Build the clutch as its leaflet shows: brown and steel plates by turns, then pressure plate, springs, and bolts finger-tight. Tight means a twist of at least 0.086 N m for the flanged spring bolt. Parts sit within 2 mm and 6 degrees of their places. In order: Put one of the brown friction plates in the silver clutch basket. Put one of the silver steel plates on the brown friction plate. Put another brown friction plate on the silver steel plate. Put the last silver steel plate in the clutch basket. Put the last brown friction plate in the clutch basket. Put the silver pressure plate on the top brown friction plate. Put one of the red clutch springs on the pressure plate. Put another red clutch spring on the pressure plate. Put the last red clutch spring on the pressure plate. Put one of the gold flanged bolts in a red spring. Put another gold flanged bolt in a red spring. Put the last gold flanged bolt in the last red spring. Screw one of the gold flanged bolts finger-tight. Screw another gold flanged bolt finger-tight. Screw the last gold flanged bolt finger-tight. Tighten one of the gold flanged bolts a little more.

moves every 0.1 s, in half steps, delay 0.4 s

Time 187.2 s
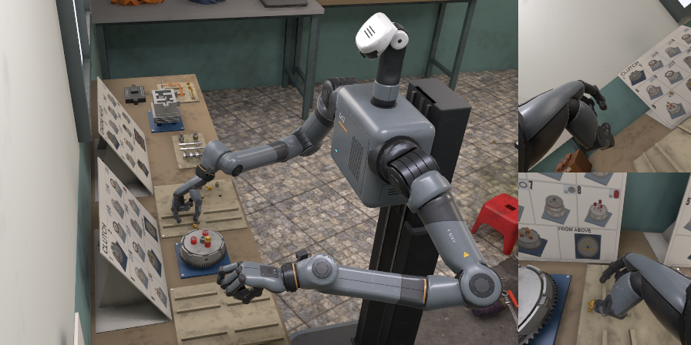C534 R453779606510588454402516511019t516522623i526572625m506544575r487540566e549746675 L490736485435576496575565504013t517474608i526433610m506456575r487460567e628723480

R498512498t500501500
R498510496
R499506494
R499504492
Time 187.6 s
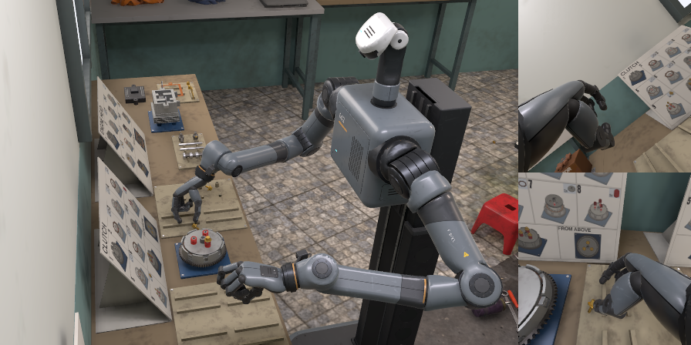C534 R453779606510588454402516511018t517522624i526570625m506544575r487540566e549746675 L490736485435576496575565504013t517474608i526433610m506456575r487460567e628723480

R499502492
R501496494
R500488496
R500480498500494500500t499499500
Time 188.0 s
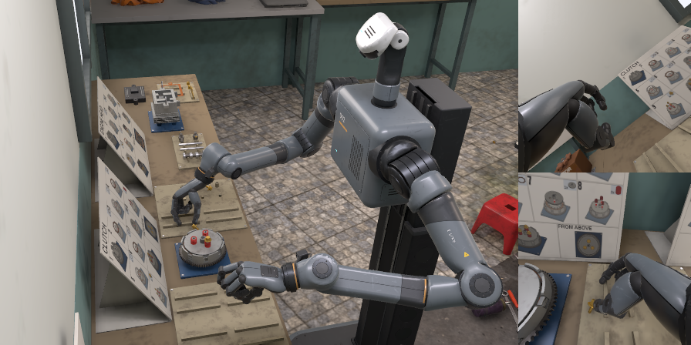C534 R453781605510588454402516510018t517523624i526570625m506544575r487540566e548746674 L490736485435576496575565504013t517474608i526433610m506456575r487460567e628723480

R500476500500484500500
R500482498500470500500
R500490496498458500500
R501494494498448500500
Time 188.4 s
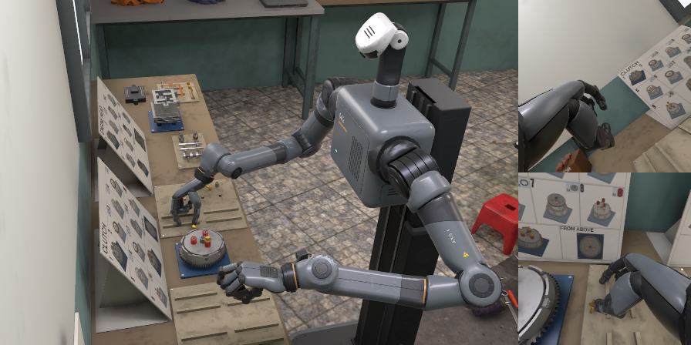C534 R453779604510588454402516510017t517523624i526570625m506544575r487540566e548746673 L490737485435576496576565504013t517474608i526433610m506456575r487460567e628723480

R501496494498444500500
R501496494498444500500
R503496492498442500500
R503496492496442500500
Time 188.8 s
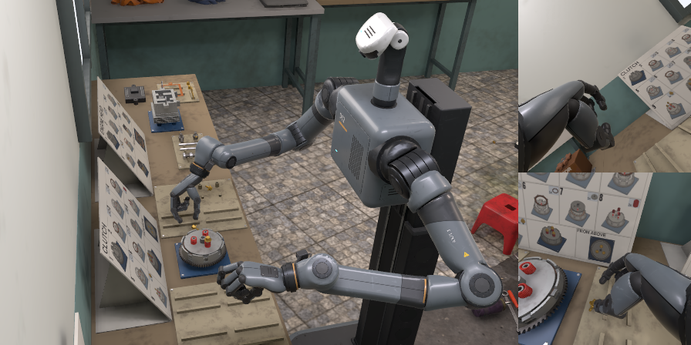C534 R453776603522588457403517484018t516522624i526570625m506544575r487540566e543742677 L490736485435576496575565504013t517474608i526433610m506456575r487460567e628723480

R503496492496444500500
R503496490498444500500
R503496490498444500500
R503498490498444500500
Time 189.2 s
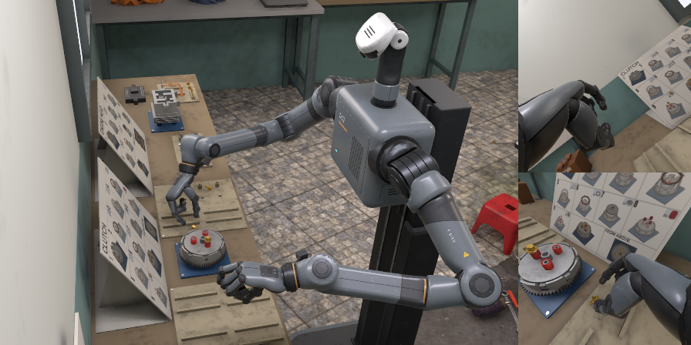C534 R454775602538587469419516444018t516522624i526570625m506544575r487540566e533735679 L490736485435576496575565504013t517474608i526433610m506456575r487460567e628723480

R503498492498448502500
R503498494500462502500
R502498496500476500500
hold
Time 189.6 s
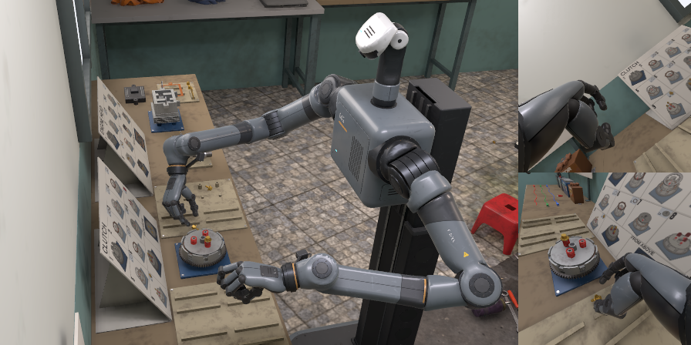C534 R455774601548587486450515415018t516522624i526570625m506544575r487540566e522731674 L490736485435576496576565504013t517474608i526433610m506456575r487460567e628723480

hold
R500500500500500500500
hold
Rt501503500i500497500
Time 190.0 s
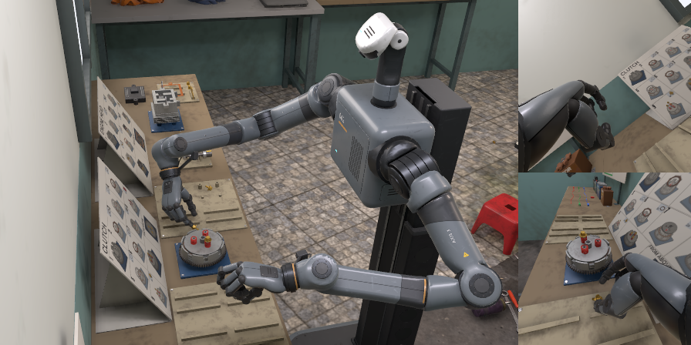C534 R456774600550587498472514405018t516522624i526570625m506544575r487540566e514727668 L490737485435576496576565504013t517474608i526433610m506456575r487460567e628723480

Rt501502500i500498500
R500502502500502498500t501506499i500494499m500500499r500500499
R500506502500506498500t500504500i500497500m500501500r500500501
R498508502500506498500i500497499m500500499r500499500
R498510502500506496500t500500501i500500501m500500501r500500501
R500512502500506496500t500501500i500498500
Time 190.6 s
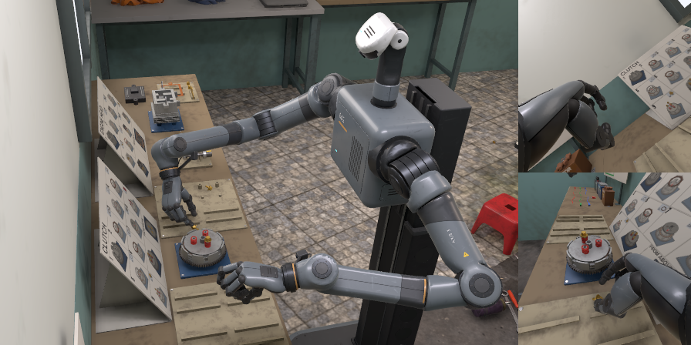C534 R456774600550587498473514405016t517524624i525569625m506544575r487540566e514727667 L490737485435576496576565504013t517474608i526433610m506456575r487460567e628723480

R500514502500506498500t500505499i499494499m500500499r500501498
R500516502t500500499i500501500m500501500r500500499
R500518500t500499500m500500501r500500501
R500518500m500500501r500500501
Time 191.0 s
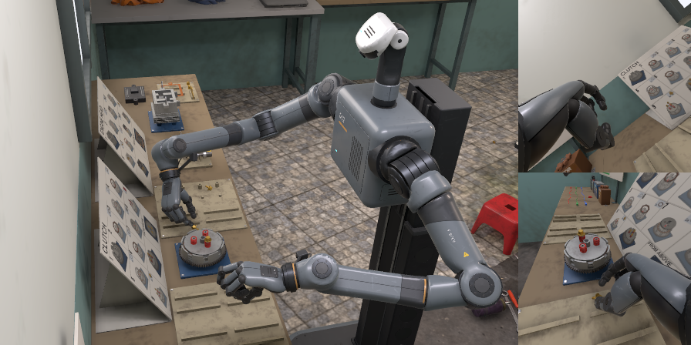C534 R456775600551586497470514406010t517528624i525564624m506544574r487540567e514728667 L490736485435576496575565504013t517474608i526433610m506456575r487460567e628723480

R500514500i500501500
R500512500
R500508500
hold
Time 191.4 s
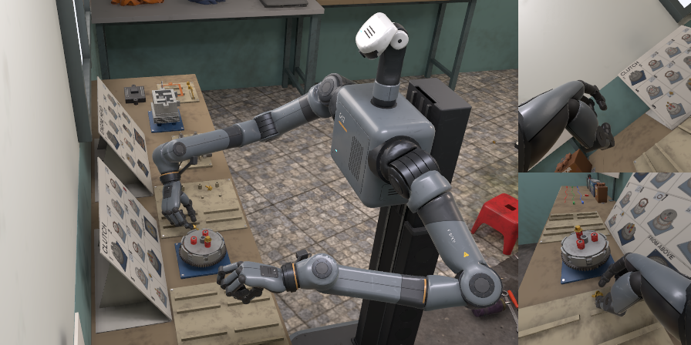C534 R456779600553585495467515407009t517529623i525564625m506544575r487540566e515729667 L490736485435576496575565504013t517474608i526433610m506456575r487460567e628723480

R500502500
Rt499502500i500498500
Rt499504500i499496500
Rt499504500
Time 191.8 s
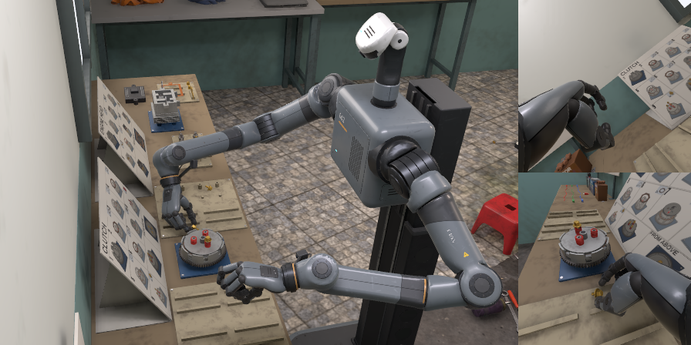C534 R456782600553585495467515407010t517528623i525565625m506544575r487541567e515729666 L490737485435576496576565504013t517474608i526433610m506456575r487460567e628723480

Rt500504500i500496500
Rt500504500i499496500
Rt500504500i499496500
Rt501500500i500499500
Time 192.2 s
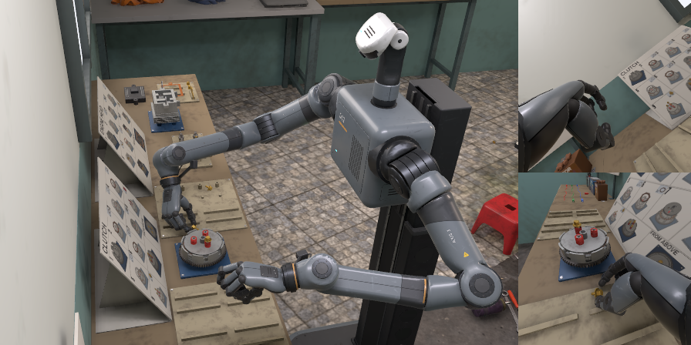C534 R456782600553585495467515407008t517529623i525564625m506544575r487541567e515729666 L490737485435576496575565504013t517474608i526433610m506456575r487460567e628723480

Rt501504499i500496499m500500499r500500499
Rt501508497i499492497m500500497r500500497
Rt501510497i499490496
Rm500500497r500500497
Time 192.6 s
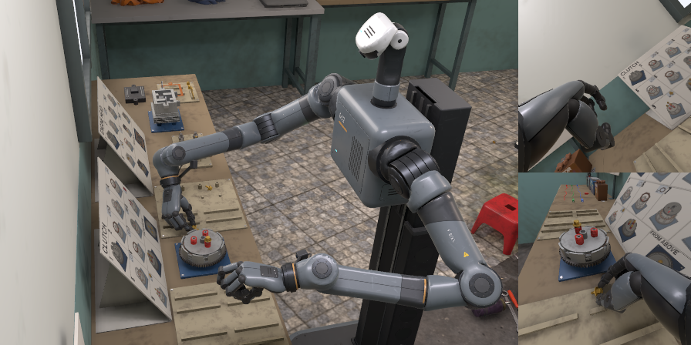C534 R456782600553585495467515407002t517533624i525560625m506544575r487541567e515729666 L490736485435576496575565504013t517474608i526433610m506456575r487460567e628723480

Rt502510497i499491497m500500497r500500497
Rt503510497m500500497r500500497
Rm500500497r500500497
Rm500500497r500500497
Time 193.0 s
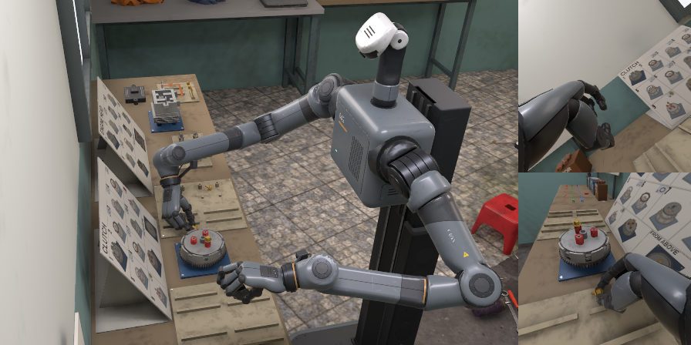C534 R455782600553585495467515407000t516535623i524557624m506544573r487541564e515729666 L490737485435576496576565504013t517474608i526433610m506456575r487460567e628723480

hold
R500496500m500500497r500501498
R500492500
R500486500500500504500m500500497r500501498
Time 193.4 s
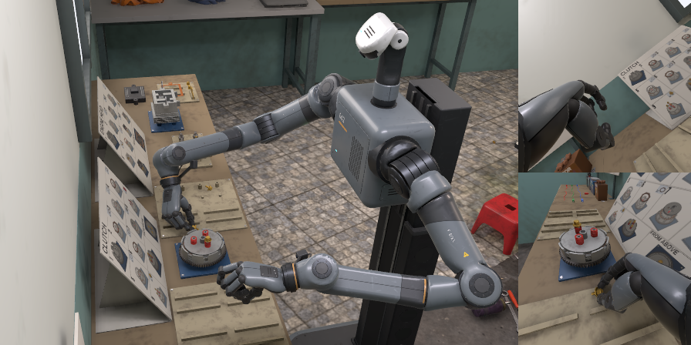C534 R456782600553585495467515407000t515535623i524557625m506544569r487541561e515729666 L490737485435576496576565504013t517474608i526433610m506456575r487460567e628723480

R502482500499500508500
R504480500498500516500
R504480498498498524500
R506482499499496534500
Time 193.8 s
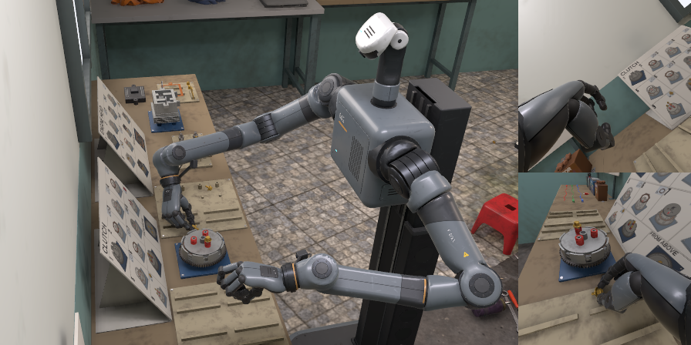C534 R456782600553585495467515407000t515535623i524557625m506544566r487541558e515729666 L490737485435576496576565504013t517474608i526433610m506456575r487460567e628723480

R508484499498496540500
R510484497498498542500
R508484497498498544500
R508486497498496544500
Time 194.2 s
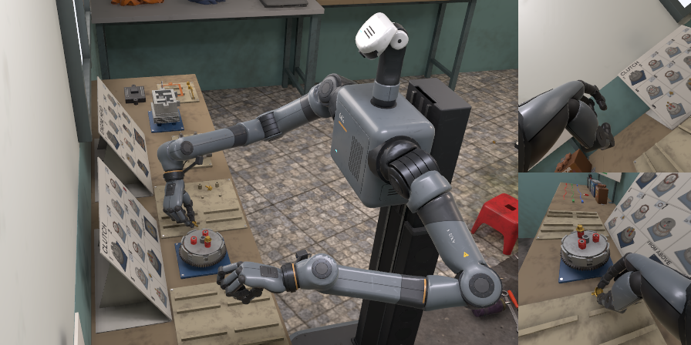C534 R456777600542591495466510406000t515535623i524557625m506544564r487542556e518730671 L490737485435576496576565504013t517474608i526433610m506456575r487460567e628723480

R508486497498496544500
R508486497498496544500
R508488497498496542500t504510497m500501499r500501500
R508490497498498538500
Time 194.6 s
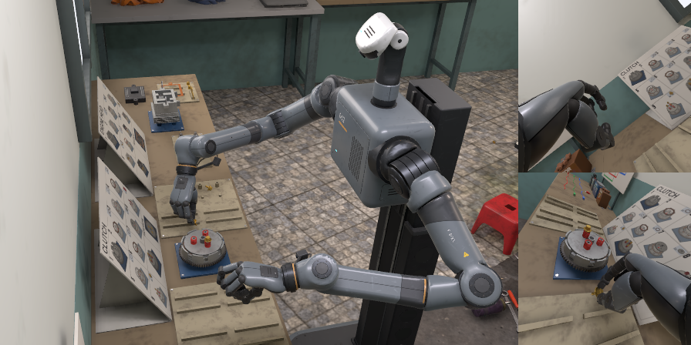C534 R456775600515599495467500406000t515535623i524557625m506544564r487542556e527732679 L490737485435576496575565504013t517474608i526433610m506456575r487460567e628723480

R506492499497498532500
R504494498498498522500
R502496498499500514500
hold
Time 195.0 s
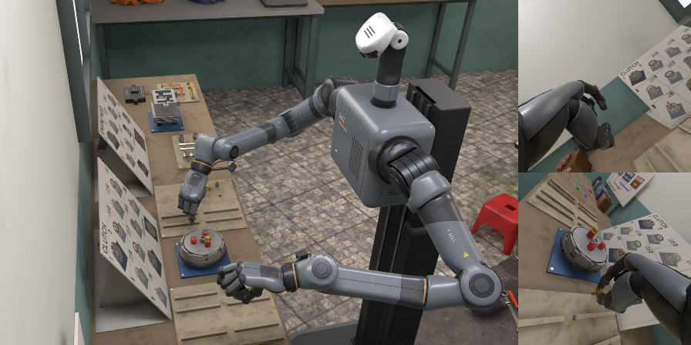C534 R456771599478597493473487405000t515535623i524557625m506544564r487542556e538734685 L490736485435576496575565504013t517474608i526433610m506456575r487460567e628723480

hold
hold
hold
hold
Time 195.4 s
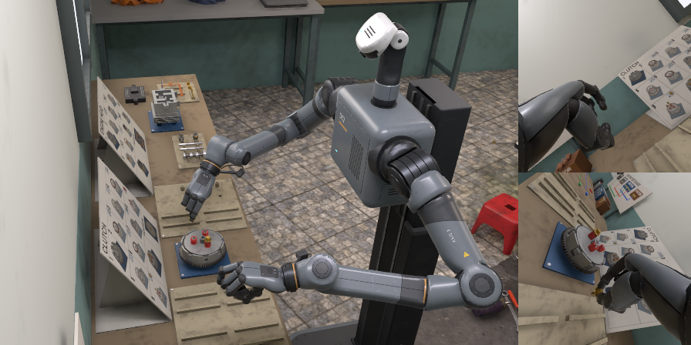C534 R457769598461592492477482405000t516535623i524557625m506545563r486543556e544736686 L490736485435576496575565504013t517474608i526433610m506456575r487460567e628723480

R500502502
hold
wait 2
R500494496
R501486492502500502500
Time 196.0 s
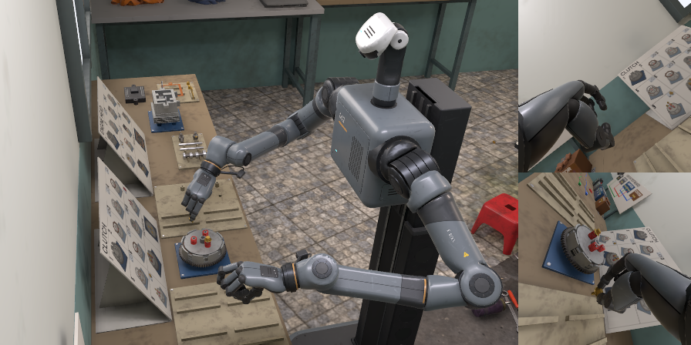C534 R457770598460591491477481405000t516535623i524557625m506545563r486543556e545736686 L490737485435576496576565504013t517474608i526433610m506456575r487460567e628723480

R503476484
R504466476500500502500
R505458464
R506456454500500504500
R507460444
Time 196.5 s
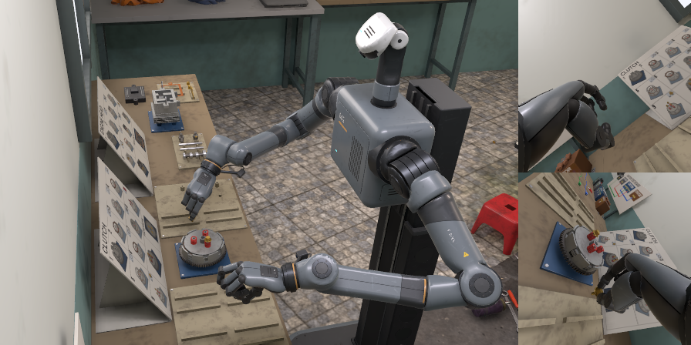C534 R457768597459591492477481405000t516535623i524557625m506545563r486543556e544736686 L490736485435576496576565504013t517474608i526433610m506456575r487460567e628723480

R508468440500500502500
R508480438500500502500
R508492440
R507500448t504510497i499490496
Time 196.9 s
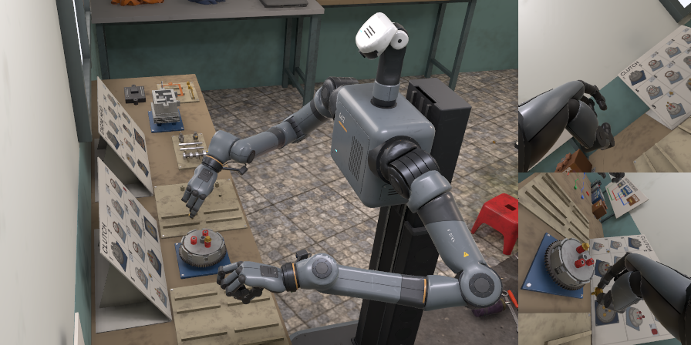C534 R458759589457590492477481405000t516535623i524557625m506545563r486543556e540738682 L490736485435576496576565504013t517474608i526433610m506456575r487460567e628723480

R506506456
R505510470
R504510480
R503508488
